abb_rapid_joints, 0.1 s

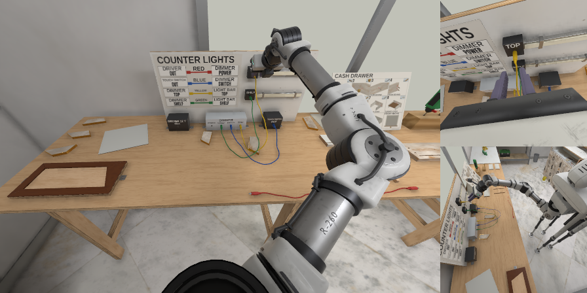R joints 60 106 -73 71 -89 59 12, 947 -213 306, 79 7 -61, 8 -100 -1, 26. Torso joints 532. Base. Head -4 41. Camera 254 -6 512, 75 -5 -66, -7 -100 0
MoveAbsJ [60.2,106.5,-72.8,70.6,-88.7,59.2,11.5], vmax, fine, tool0;
g_MoveTo 25.6;
Set_torso [531.9];
Set_base [0.0,0.0,0.0];
Set_head [-4.0,41.0];

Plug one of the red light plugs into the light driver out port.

MoveAbsJ [67.6,102.3,-68.0,78.9,-82.4,61.3,1.8], vmax, fine, tool0;
Set_base [0.1,0.0,0.0];
